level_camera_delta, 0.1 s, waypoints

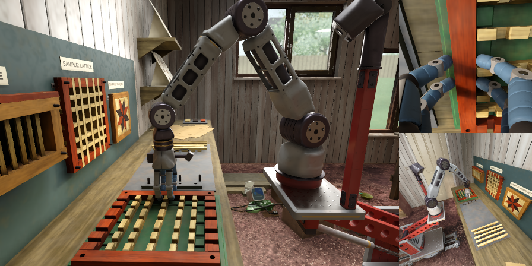R -105 351 668, 3 100 0, -4 0 -100, 31, tips 19 -24 146, 18 22 145, -18 23 145, -18 -24 146. Camera 1245, 0 23 97, 100 0 0

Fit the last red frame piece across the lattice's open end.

R500484500500499501501t500499500i500499500m500499500r500499500
